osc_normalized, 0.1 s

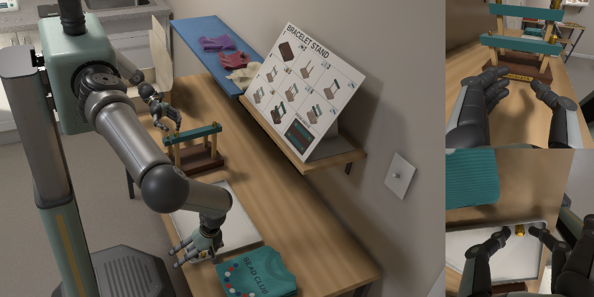R 291 -396 24, -3 21 -98, -100 4 4, 29, tips 0 -24 145, 23 102 130, 0 23 146, -23 102 130. L 386 231 90, 20 -94 -26, -98 -21 0, 36, tips 0 28 144, 23 -26 147, 0 -26 146, -23 -26 146. Base. Camera -21 -1181 1113, 33 72 -61, 92 -39 3

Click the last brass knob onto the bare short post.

[0.000, 0.000, 0.000, 0.000, 0.000, 0.000, 0.59, 0.000, 0.011, -0.002, 0.000, 0.000, 0.000, 0.000, -0.025, 0.008, 0.000, 0.000, 0.000, 0.000, 0.000, 0.000, 0.000, 0.000, 0.000, 0.43, 0.000, 0.000, 0.000, 0.000, 0.000, 0.000, 0.000, 0.000, 0.000, 0.000, 0.000, 0.000, 0.000, 0.000, 0.000]
